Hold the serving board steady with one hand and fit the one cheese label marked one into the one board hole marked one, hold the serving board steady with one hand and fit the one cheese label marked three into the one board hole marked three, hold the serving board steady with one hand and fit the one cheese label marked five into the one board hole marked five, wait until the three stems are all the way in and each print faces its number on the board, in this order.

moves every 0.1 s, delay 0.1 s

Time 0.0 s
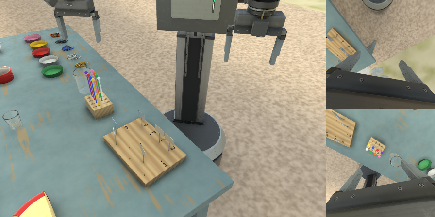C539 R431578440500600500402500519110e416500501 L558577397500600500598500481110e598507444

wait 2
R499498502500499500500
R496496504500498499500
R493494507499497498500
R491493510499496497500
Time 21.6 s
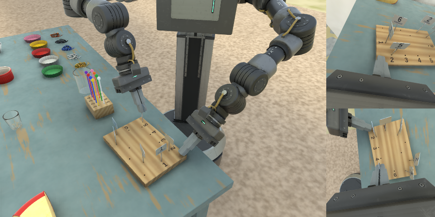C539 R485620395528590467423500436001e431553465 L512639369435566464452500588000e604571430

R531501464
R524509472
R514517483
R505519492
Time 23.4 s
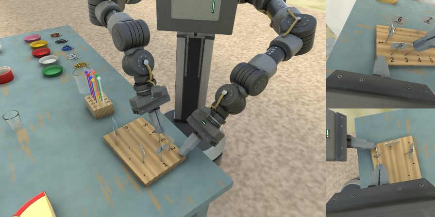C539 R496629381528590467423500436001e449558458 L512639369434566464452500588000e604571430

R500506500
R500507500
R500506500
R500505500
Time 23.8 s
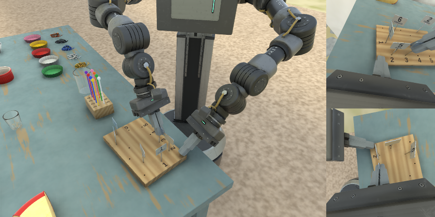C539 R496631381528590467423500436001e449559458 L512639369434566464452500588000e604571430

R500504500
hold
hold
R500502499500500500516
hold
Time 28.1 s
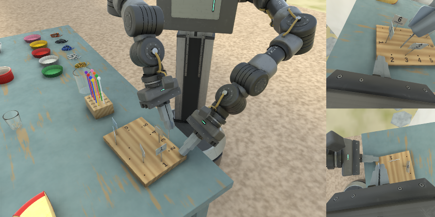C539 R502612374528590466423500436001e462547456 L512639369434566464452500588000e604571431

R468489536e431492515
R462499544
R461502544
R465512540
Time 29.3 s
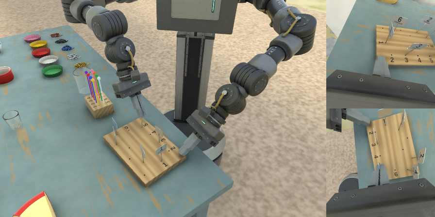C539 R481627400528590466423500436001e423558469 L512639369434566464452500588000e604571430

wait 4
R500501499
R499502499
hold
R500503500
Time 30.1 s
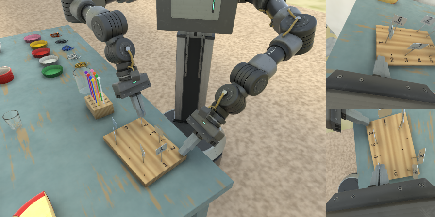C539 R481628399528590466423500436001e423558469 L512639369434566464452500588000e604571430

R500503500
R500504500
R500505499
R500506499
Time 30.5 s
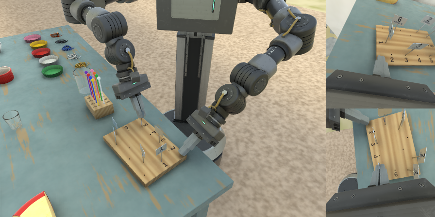C539 R481629399528590466423500436001e423559469 L512639369434566464452500588000e604571430

R500506500
R500506500
R500506500
R500505499
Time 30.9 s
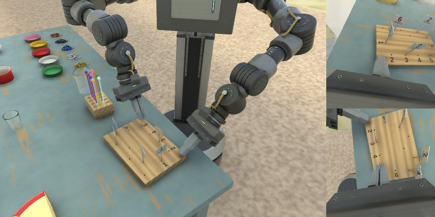C539 R481631399528590466423500436001e423561469 L512639369434566464452500588000e604571430

R500503500
R500502500
hold
hold
R500501499500500500521
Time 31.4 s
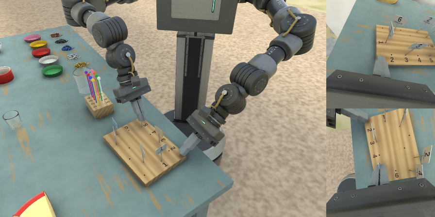C539 R481632399528590466423500436001e423561469 L512639369434566464452500588000e604571430

hold
hold
hold
hold
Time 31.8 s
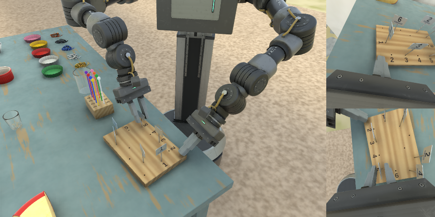C539 R481632399528590466423500436022e423561469 L512639369434566464452500588000e604571430

R500500500
R500495500
R500485500
R500475500
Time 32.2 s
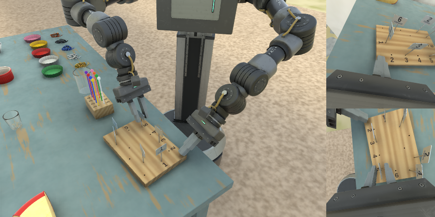C539 R481630399528590466423500436022e423560469 L512639369434566464452500588000e604571430

R500468501
R499464508501500500525 L501501501
R499463522e488475509 L502496502
R499466530500500500537 L504489502500500499510
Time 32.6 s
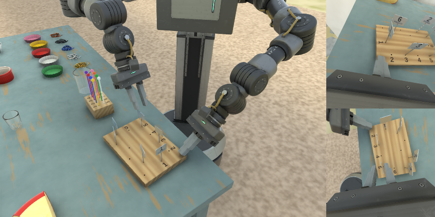C539 R481616403528590466423500436026e420552471 L513639369435567464452500588000e604570430

R498473528 L507482504500500500508
R499483520 L512480507500500500521
R500493510 L518478510
L521480511500500500520
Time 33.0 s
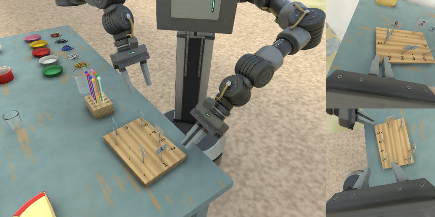C539 R480608412528590466423500436059e416547475 L517631372435567464452500588011e612565430

L517484509
L510489506
L504495503
hold
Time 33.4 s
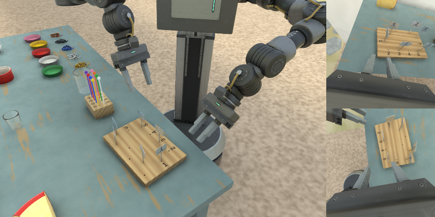C539 R480608412528590466423500436059e416547475 L522626374435567464452500587030e618561431

hold
L500500500
hold
hold
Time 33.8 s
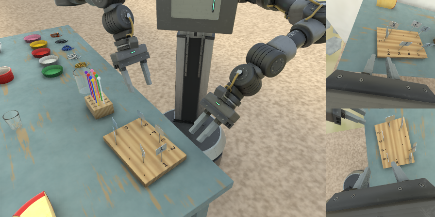C539 R480608412528590466423500436059e416547475 L522627374435567464452500588030e618562431

hold
hold
hold
hold
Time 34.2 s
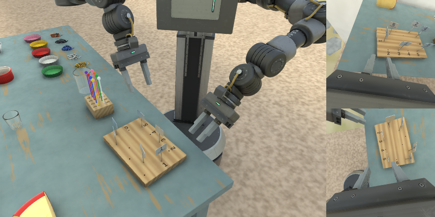C539 R480608412528590466423500436059e416547475 L522627374435567464452500588030e618561431

hold
hold
hold
hold
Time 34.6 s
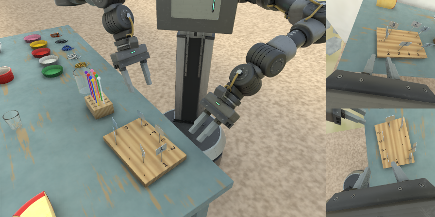C539 R480608412528590466423500436059e416547475 L522627374435567464452500588030e618561431

done
